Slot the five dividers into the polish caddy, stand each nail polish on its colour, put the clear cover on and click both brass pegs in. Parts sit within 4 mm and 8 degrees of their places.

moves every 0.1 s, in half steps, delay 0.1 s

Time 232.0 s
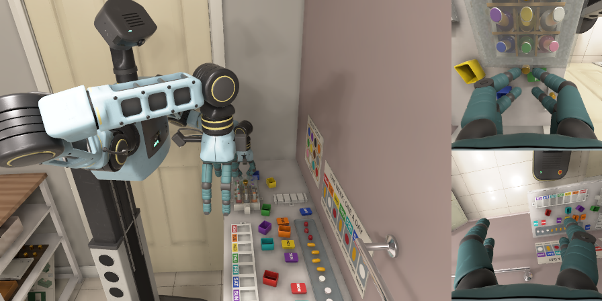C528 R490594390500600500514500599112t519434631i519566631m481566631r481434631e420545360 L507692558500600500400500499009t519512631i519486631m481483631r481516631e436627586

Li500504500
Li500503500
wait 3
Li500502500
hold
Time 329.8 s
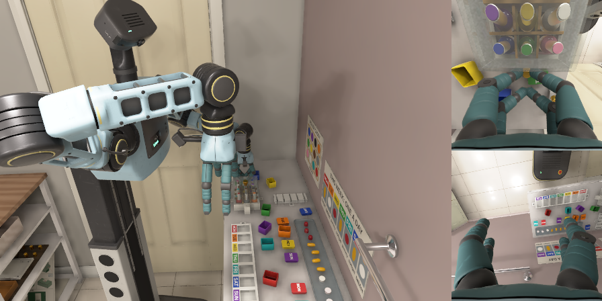C528 R490594390500600500514500599112t519434631i519566631m481566631r481434631e420544360 L507695558500600500400500499007t519511630i519488631m481494630r481505630e437628586

Lr500489494
L499502498
hold
Lm500511495r500489495
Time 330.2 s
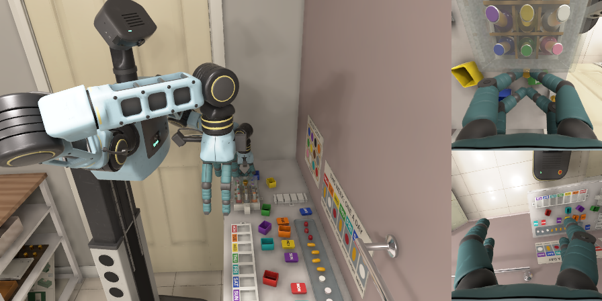C528 R490594390500600500514500599112t519434631i519566631m481566631r481434631e420544360 L507695558500600500400500499007t519511630i519488631m481494630r481505630e437628585

Li500514494
Lt500496499i500507498m500505498r500495498
Lt500501500i500501500m500500499r500500499
Lt500502500i500498500m500498500r500502500
Lt500504500i500496500m500496500r500504500
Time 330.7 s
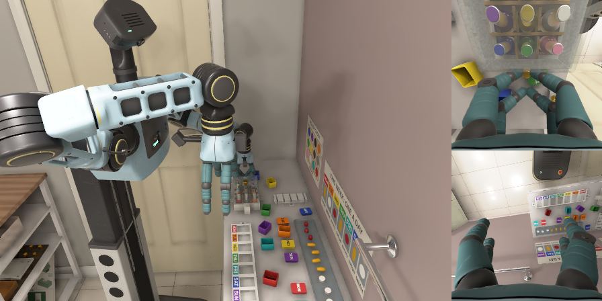C528 R490594390500600500514500599112t519434631i519566631m481566631r481434631e420544360 L507695558500600500400500499009t519512631i519487632m481493630r481506630e437628585

Lm500497500
Li500498500
Lt500499500m500495500r500505500
Lt500499500r500506500
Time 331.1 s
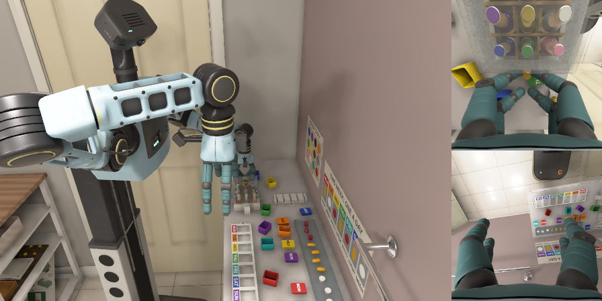C528 R490594390500600500514500599112t519434631i519566631m481566631r481434631e420545360 L507695557500600500400500499016t519516631i519484632m481490630r481510630e437628585

L498496501t500500501i500501500m500496501r500505501
L498494501m500497501
L498490504
L498490504r500501500
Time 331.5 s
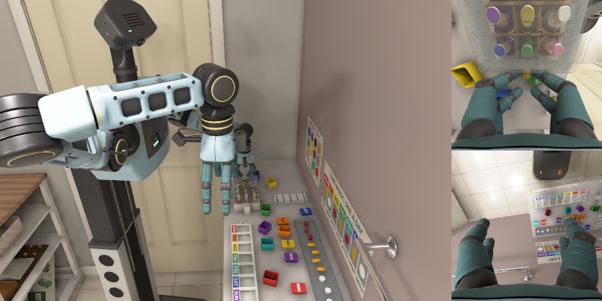C528 R490594390500600500514500599112t519434631i519566631m481566631r481434631e420545360 L507695558500600500400500499015t519515631i519484632m481486631r481515631e437628585

L498490504
hold
hold
hold
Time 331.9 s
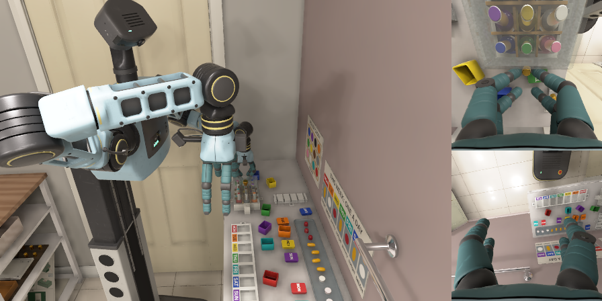C528 R490594390500600500514500599112t519434631i519566631m481566631r481434631e420545360 L507694558500600500400500499015t519516632i519484632m481485631r481516631e437627586

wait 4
Lt500494499i500506499m500505500r500495500
L498498501
Lt500494500i500506500m500505500r500495500
L499500503t500501500i500500499m500505500r500495500
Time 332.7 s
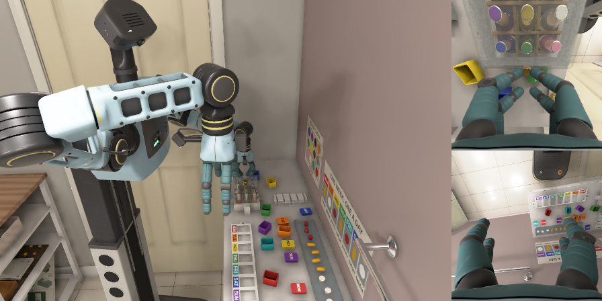C528 R490594390500600500514500599112t519434631i519566631m481566631r481434631e420545360 L507693558500600500400500499007t519511631i519488631m481489631r481511631e437627586

L498500501t500501500i500500499m500505500r500495500
Li500500499m500505500r500495500
Lt500499500m500503500r500497500
Lt500496499i500506499m500504498r500496498
Lt500494497i500509497m500507496r500493496
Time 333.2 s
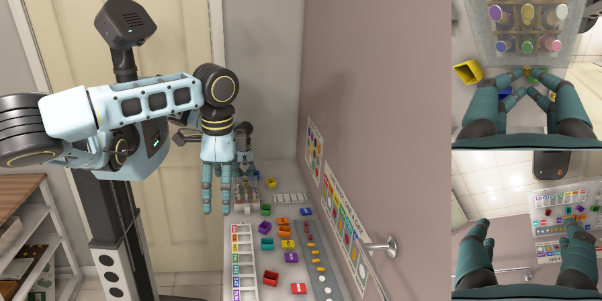C528 R490594390500600500514500599112t519434631i519566631m481566631r481434631e420545360 L507693558500600500400500499009t519512631i519487631m481493631r481507631e437627586

hold
Lt500494498i500508497m500507497r500493497
hold
hold
hold
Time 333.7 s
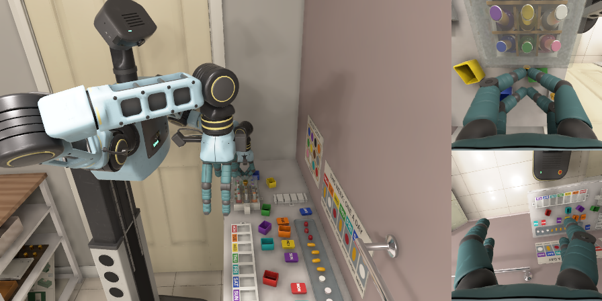C528 R490594390500600500514500599112t519434631i519566631m481566631r481434631e420545360 L507693558500600500400500499000t519508630i519493629m481494630r481506630e437627586

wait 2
Lt500493497i500511495m500513493r500487493
L498504501t500492497i500512495m500515493r500486493
Lt500492496i500513494m500516492r500485492
Lt500492496i500514493m500516491r500484491
Lt500491495i500515492m500517490r500483490
Li500516492m500518490r500481490
Lt500490495i500517491m500519489r500480489
Lt500489495i500518490m500520488r500479488
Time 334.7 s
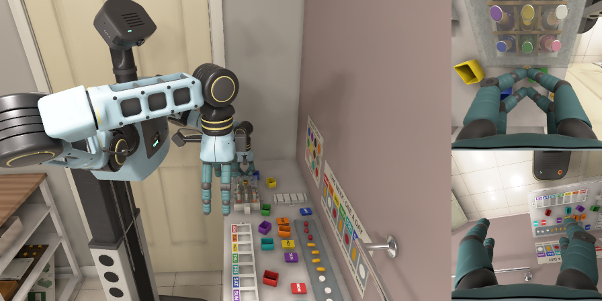C528 R490594390500600500514500599112t519434631i519566631m481566631r481434631e420544360 L507693558500600500400500499000t519506629i519493629m481495630r481506630e437627586

Lt500488494i500519489m500522487r500478487
Li500521488m500523486r500477486
L497518499t500486493i500522487m500524485r500476485
L496542500
L494552502t500485492i500524485m500526483r500474483
L494550502
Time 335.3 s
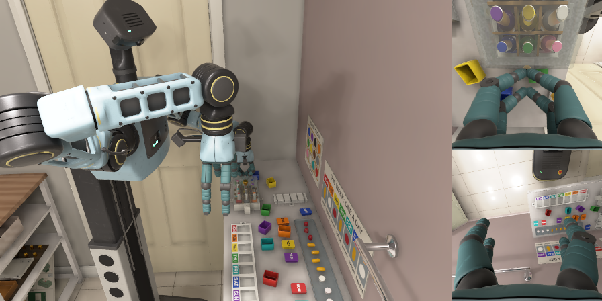C528 R490594390500600500514500599112t519434631i519566631m481566631r481434631e420544360 L507694558501600500400501499000t519506628i519492629m481495630r481505630e437627586

L496536505t500483492i500525485m500527482r500472482
L499524506t500483491i500527484m500528480r500472480
L500518504
L500516504
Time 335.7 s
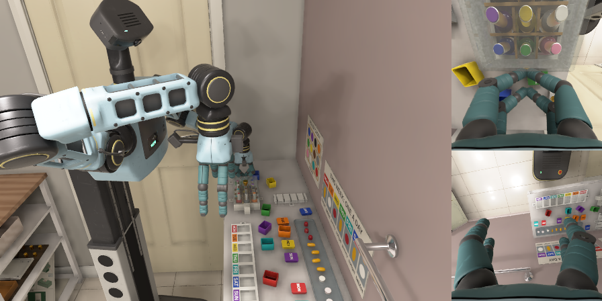C528 R489594389500600500514500599112t519434631i519566631m481566631r481434631e420544360 L507695558502600498400502499000t519506628i519493628m481495630r481505630e436628586

hold
hold
hold
hold
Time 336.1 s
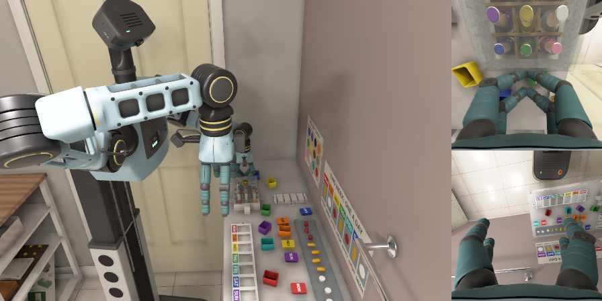C528 R489594389500600500514500599112t519434631i519566631m481566631r481434631e420545360 L507695558501600499400501499000t519507628i519493628m481495630r481505630e437628586

L499510503t500485493i500524487m500525483r500475484
L499504503t500495498i500511495m500511493r500489493
L499498503t500507502i500495502m500494500r500506500
L499494503t500511503i500489503m500488501r500512501
L498492504t500512503i500487503
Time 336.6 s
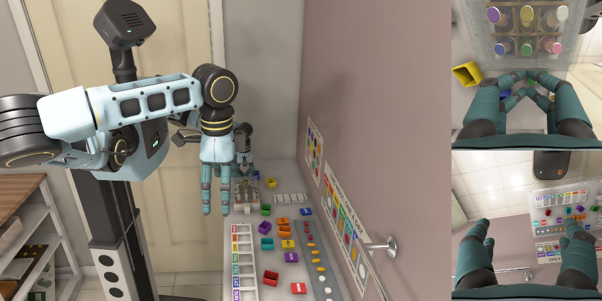C528 R490594390500600500514500599112t519434631i519566631m481566631r481434631e420545360 L507695558500600499400500499000t519507628i519493628m481494630r481506630e437628586

hold
Lt500502500i500496500
L497500499m500498500
L499506498i500501500
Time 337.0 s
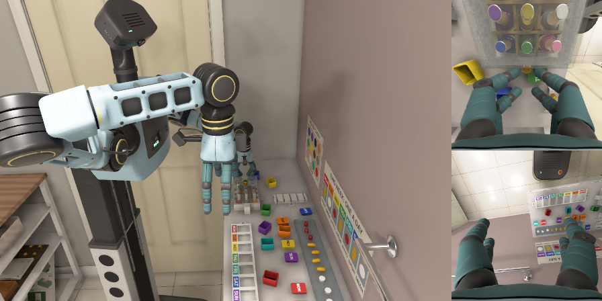C528 R490594390500600500514500599112t519434631i519566631m481566631r481434631e420545360 L507694558500600500400500499021t519519631i519482631m481483631r481517631e437627586

L500512500
L500514500
L498516501
hold
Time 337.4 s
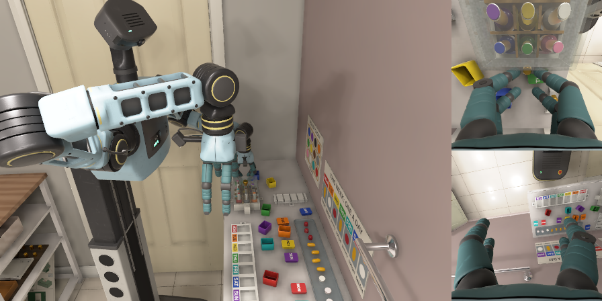C528 R490594390500600500514500599112t519434631i519566631m481566631r481434631e420544360 L507695558500600500400500499019t519518631i519482631m481482631r481517631e437628585

L497506499
hold
hold
hold
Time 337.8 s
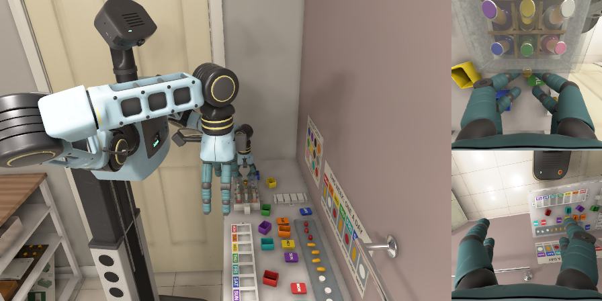C528 R490594390500600500514500599112t519434631i519566631m481566631r481434631e420545360 L507697558500600500400500499019t519518631i519482631m481482631r481517631e437628585

Lt500495500i500505500m500505500r500495500
hold
Lt500495500i500505500
Lt499500500i500505500m500505500r500495500
Lt500501500i500501500m500505500r500495500
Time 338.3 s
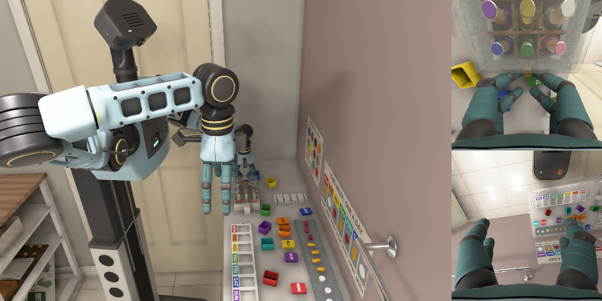C528 R490594390500600500514500599112t519434631i519566631m481566631r481434631e420545360 L507697558500600500400500499011t519514631i519486631m481487631r481513631e437628585

Lm500505500
Li500500499m500505500r500495500
Lm500505500r500495500
Lt500498499i500503499m500501499r500499499
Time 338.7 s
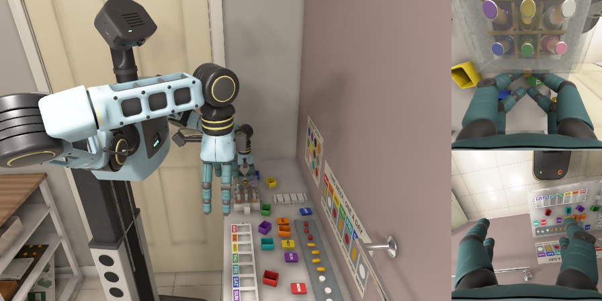C528 R490594390500600500514500599112t519434631i519566631m481566631r481434631e420545360 L507697558500600500400500499012t519515631i519486631m481493631r481507631e437628585

Lm500500499r500500499
hold
Lm500501500
Li500503499
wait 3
L497496499
L497492499
L497490499
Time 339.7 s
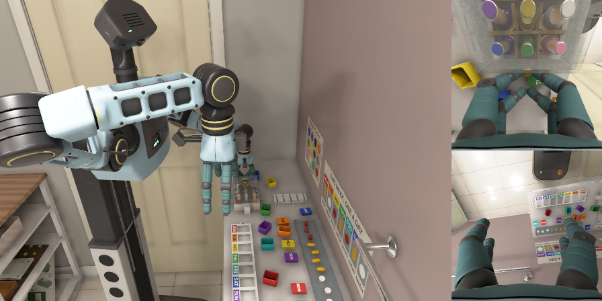C528 R490594390500600500514500599112t519434631i519566631m481566631r481434631e420545360 L507696558500600500400500499011t519514631i519487631m481493631r481508630e437628585

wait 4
L498498501i500502500
Lt500501500i500499500m500501500
Lt500502500i500498500m500498500r500502500
Lt500505500i500496500m500495500r500505500
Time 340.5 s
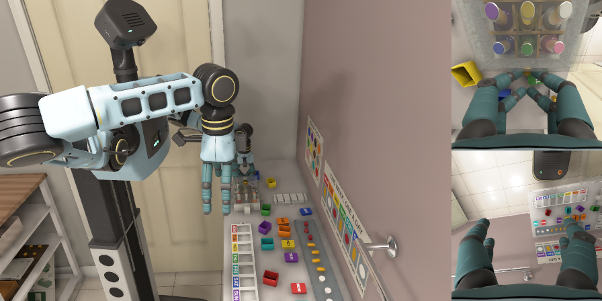C528 R490594390500600500514500599112t519434631i519566631m481566631r481434631e420545360 L507695558500600500400500499012t519514631i519487631m481493631r481508630e437628586

Lt500506500i500493500m500487500r500511500
Lt500503500i500495500m500489500
Lr500508501
hold
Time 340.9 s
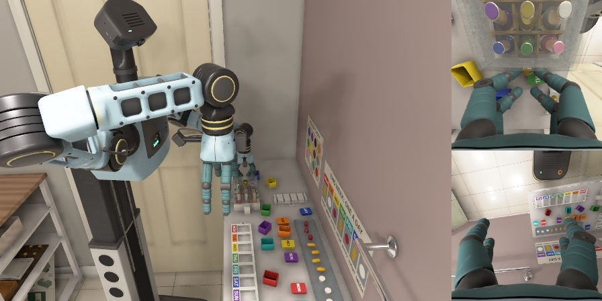C528 R490594390500600500514500599112t519434631i519566631m481566631r481434631e420545360 L507695558500600500400500499023t519520631i519481631m481484631r481516631e437628586

L497490499500502500500
L498476501500506500500m500499500r500501500
L494468509500516500500
L487472520500530500500
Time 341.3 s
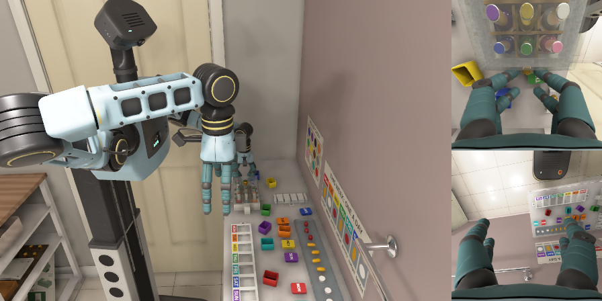C528 R490594390500600500514500599112t519434631i519566631m481566631r481434631e420545360 L507694558500600500400500500023t519520631i519480631m481480631r481520631e437627586

L480484529500542500500
L479496534500548500500
L478502533500550500500
L480506532501550502500
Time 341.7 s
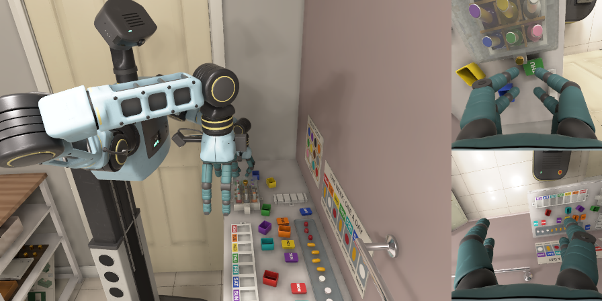C528 R490594390500600500514500599112t519434631i519566631m481566631r481434631e420545360 L505691562501600500402501520023t519520631i519480631m481480631r481520631e435622590

L480506529501550502500
L482506528500550500500
L481506526498552501500
L481508526498552501500
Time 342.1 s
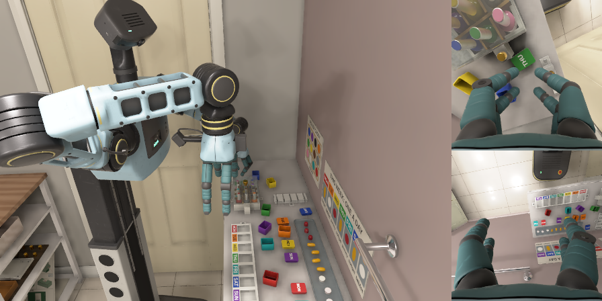C528 R490594390500600500514500599112t519434631i519566631m481566631r481434631e420545360 L502692568500600500414500551023t519520631i519480631m481480631r481520631e433614595

L479508527500552500500
L479508527500550500500
L477510527500550500500
L477516527500550500500
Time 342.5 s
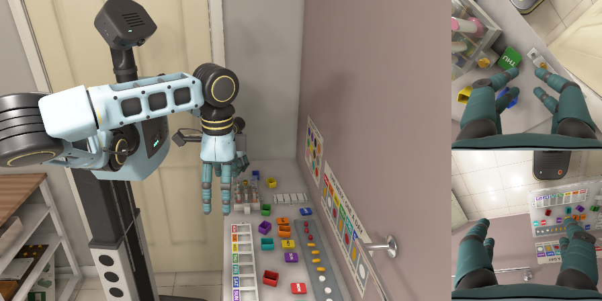C528 R490594390500600500514500599112t519434631i519566631m481566631r481434631e420545360 L499693572500600500430500572023t519520631i519480631m481480631r481520631e432611596

L479520523500546500500
L485524517500536500500
L490520511500524500500
hold
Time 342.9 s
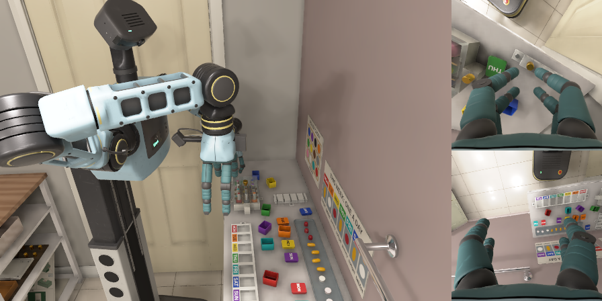C528 R490594390500600500514500599112t519434631i519566631m481566631r481434631e420545360 L496696576500600500452500588023t519520631i519480631m481480631r481520631e431607598

hold
L497500499
hold
hold
hold
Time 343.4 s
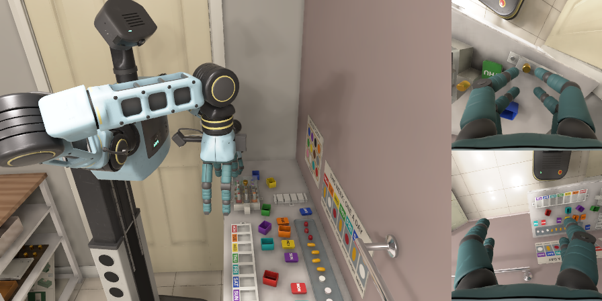C528 R490594390500600500514500599112t519434631i519566631m481566631r481434631e420544360 L495698577500600500457500590023t519520631i519480631m481480631r481520631e431607598

hold
L497514499t500496501i500506500m500505500r500495500
L497528499
L497526499t500495500i500506500m500505500r500495500
L497514499t500494500i500506500m500505500r500495500
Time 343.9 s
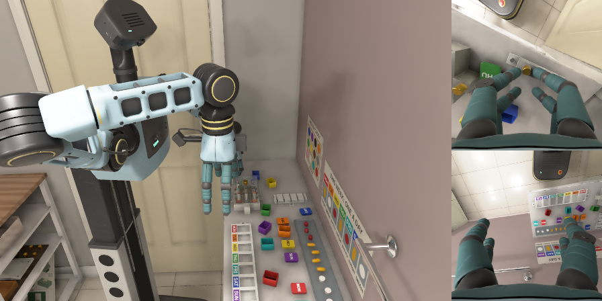C528 R490594390500600500514500599112t519434631i519566631m481566631r481434631e420544360 L495701576500600500457500590014t519516631i519485631m481484631r481516631e432609597

Lt500494500i500506500m500505500r500495500
Lt500495500m500505500r500495500
Lt500500499i500500499m500505500r500495500
Lm500505500r500495500
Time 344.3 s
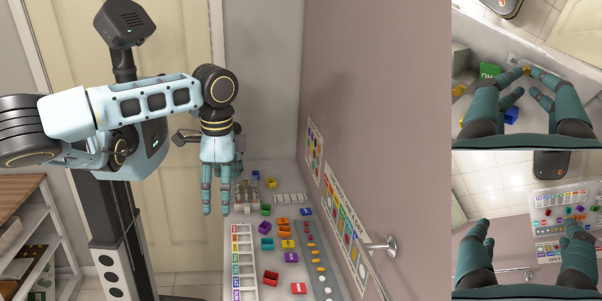C528 R490594390500600500514500599112t519434631i519566631m481566631r481434631e420544360 L495701576500600500457500590010t519513632i519487632m481489631r481511631e432609597

Lm500505500r500495500
Lt500499500i500501500m500501500r500499500
Lt500492497i500513495m500512494r500488494
Lt500484493i500525488m500523486r500477486
Lt500479489i500532481m500529479r500471479
Li500531482m500528481
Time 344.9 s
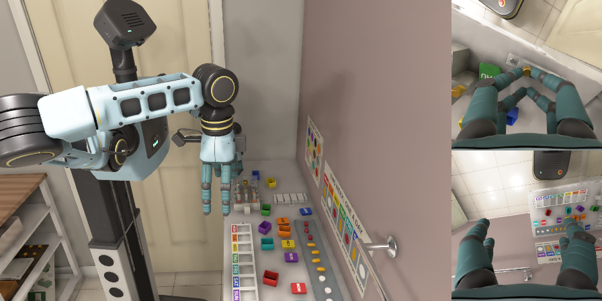C528 R490594390500600500514500599112t519434631i519566631m481566631r481434631e420544360 L495701576500600500457500590007t519512630i519488630m481495630r481505630e432609597

Lr500473481
hold
hold
L496484500
L496458500502502499500
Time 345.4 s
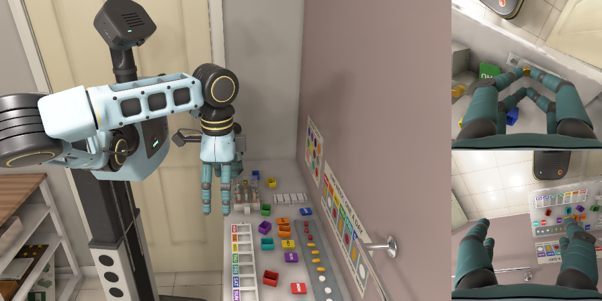C528 R490594390500600500514500599112t519434631i519566631m481566631r481434631e420544360 L495701576500600500457500590007t519511630i519488630m481495630r481505630e432609597

L498424497502508499500
L501404490500518500500e474480504
L504406472500530500500e480496498
L509424454500540500500e503498501
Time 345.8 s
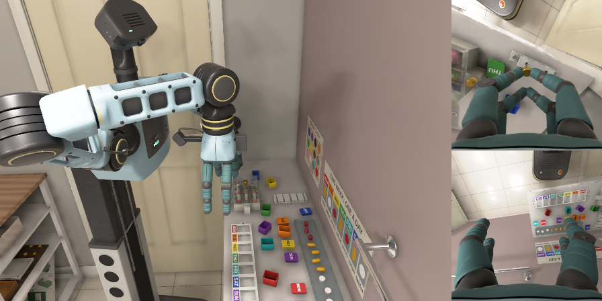C528 R490594390500600500514500599112t519434631i519566631m481566631r481434631e420544360 L495692576500600500460500592007t519511630i519488630m481495630r481505630e429605598

L512446440501548502500
L517466433501552502500
L517480430500552500500
L516488428498552501500
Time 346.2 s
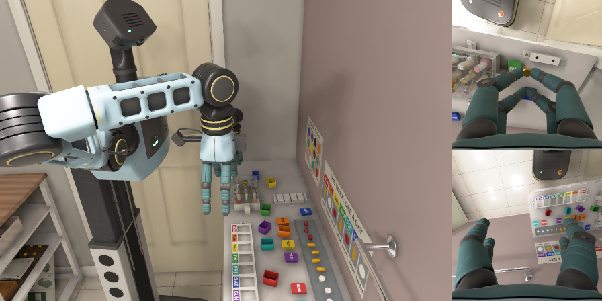C528 R490594390500600500514500599112t519434631i519566631m481566631r481434631e420544360 L498681566500600501488499599007t519511630i519488630m481495630r481505630e435602600

L511490431498550501500
L509492435498550501500
L508492438500550500500
L512492436499550498500
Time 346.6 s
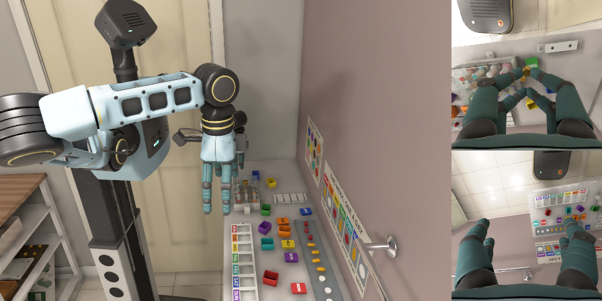C528 R490594390500600500514500599112t519434631i519566631m481566631r481434631e420544360 L500679555499600501514499599007t519511630i519488630m481495630r481505630e446596600

L512492433497552499500
L512494433497552499500
L511494434497552499500
L511494434499550498500
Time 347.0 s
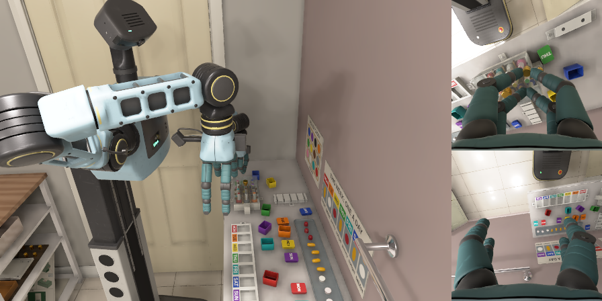C528 R490594390500600500514500599112t519434631i519566631m481566631r481434631e420544360 L502678544500600500542500591007t519511630i519488630m481495630r481505630e448609596

L509494435500550500500e535546466
L507494436500550500500
L507492436500550500500
L507492436499550498500
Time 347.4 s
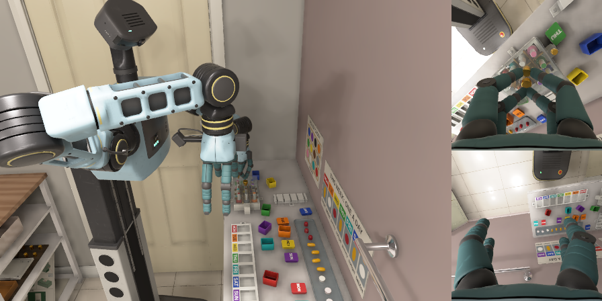C528 R490594390500600500514500599112t519434631i519566631m481566631r481434631e420544360 L504678533500600500567500574007t519511630i519488630m481495630r481505630e453618590

L507494436499552498500
L507494436498552501500
L508496434498550501500
L508498431498550501500
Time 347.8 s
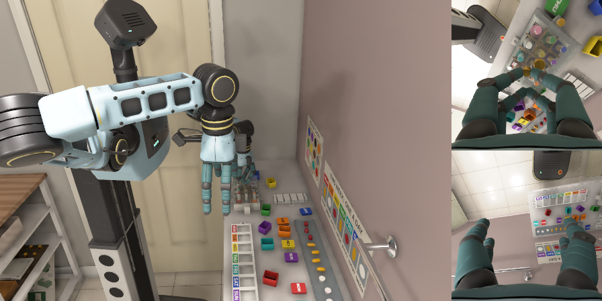C528 R490594390500600500514500599112t519434631i519566631m481566631r481434631e420544360 L506677523500600500586500551007t519511630i519488630m481495630r481505630e460623584

L508506431499550498500
L508518434499550498500
L504542446499548498500
L502564461500542500500
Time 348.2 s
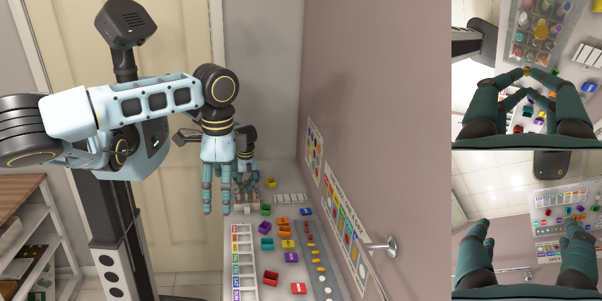C528 R490594390500600500514500599112t519434631i519566631m481566631r481434631e420544360 L507678511500600500597500524007t519511630i519488630m481495630r481505630e466628575

L499574479500530500500
L497568492
L497546499
hold
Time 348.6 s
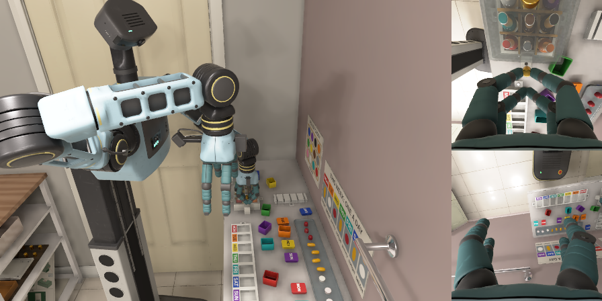C528 R490594390500600500514500599112t519434631i519566631m481566631r481434631e420545360 L508689506499600501600501505007t519511630i519488630m481495630r481505630e468631571

hold
hold
hold
hold
hold
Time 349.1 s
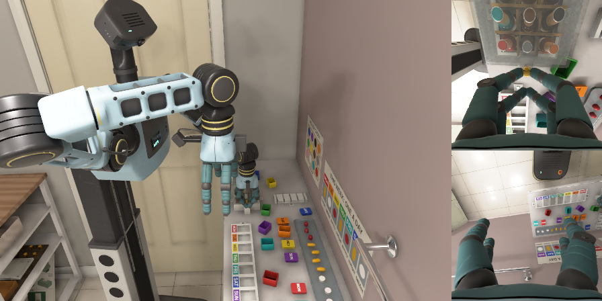C528 R490594390500600500514500599112t519434631i519566631m481566631r481434631e420545360 L508692506500600500600500504007t519511630i519488630m481495630r481505630e467632570

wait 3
L497508499
L497518499
L497524499
L498522501
Lt500481491i500531481
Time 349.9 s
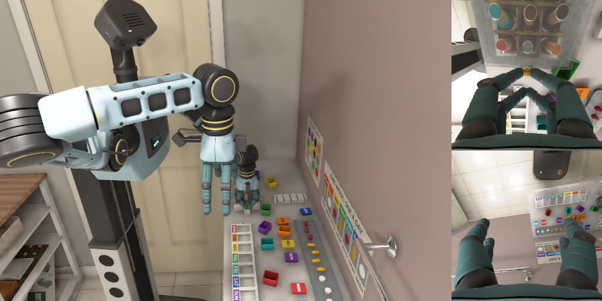C528 R490594390500600500514500599112t519434631i519566631m481566631r481434631e420545360 L508694505500600500600500504007t519511630i519488630m481495630r481505630e467632570

L497512502
hold
hold
hold
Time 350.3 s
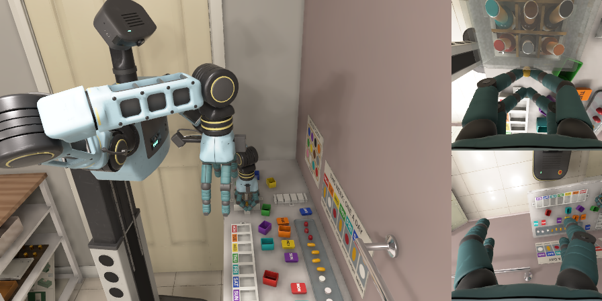C528 R490594390500600500514500599112t519434631i519566631m481566631r481434631e420544360 L508695505500600501600500505007t519511630i519488630m481495630r481505630e467632569

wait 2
L499512503
L499518503
L500522504
L499526506
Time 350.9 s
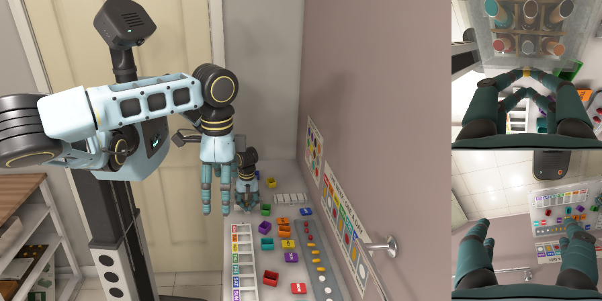C528 R490594390500600500514500599112t519434631i519566631m481566631r481434631e420544360 L508696505500600501600500505006t519511630i519488630m481495630r481505630e467633569

L499526506
hold
hold
hold
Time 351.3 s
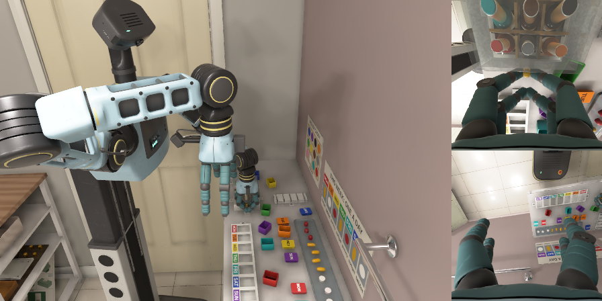C528 R489594389500600500514500599112t519434631i519566631m481566631r481434631e420544360 L508697505500600501600500504006t519511630i519489630m481495630r481505630e467633569

L499508503t500483492i500527485m500524484r500476484
L499502503t500488495i500520491m500517490r500483490
L499500503t500491497i500515494m500512493r500488493
Lt500494498i500511496m500508496r500492496
L497496502t500496499i500509497m500506497r500494497
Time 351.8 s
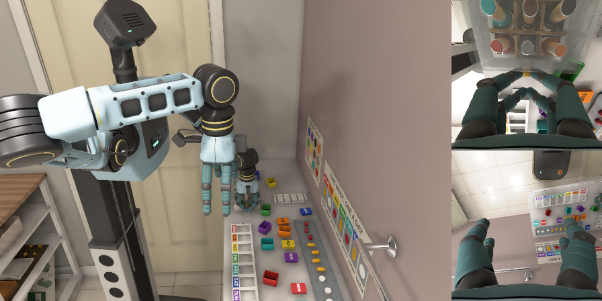C528 R490594390500600500514500599112t519434631i519566631m481566631r481434631e420544360 L508697505500600501600500504008t519512630i519487630m481494630r481506630e467633569

L497494502t500497499i500507498m500504498r500496498
L498494501t500498500i500505499m500503499r500497499
Lm500502499r500498499
Lt500498500i500504499m500501500r500499500
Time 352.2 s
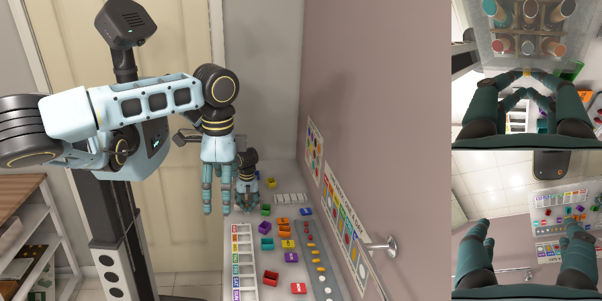C528 R490594390500600500514500599112t519434631i519566631m481566631r481434631e420545360 L508696505500600500600500504010t519513631i519487631m481493630r481506630e467633569

Li500504499
Li500503499m500501500r500499500
Lm500501500r500499500
Lt500499500i500502500
Lt500501500i500501500m500500499r500500499
Lt500502500i500498500m500498500r500502500
L498498501t500504500i500496500m500496500r500504500
Lt500510499i500489499m500487500r500514500
Lt500508499i500492499m500486500r500514500
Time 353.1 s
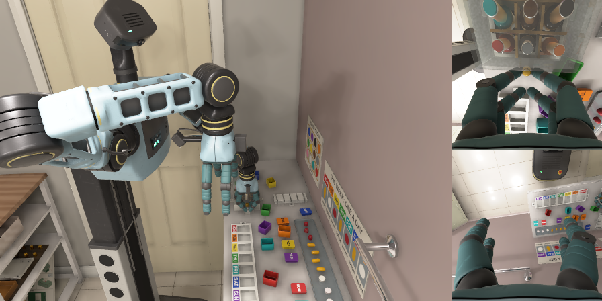C528 R490594390500600500514500599112t519434631i519566631m481566631r481434631e420545360 L508696505500600500600500504016t519516631i519484632m481490631r481510631e467632570

Lt500505500
hold
hold
hold
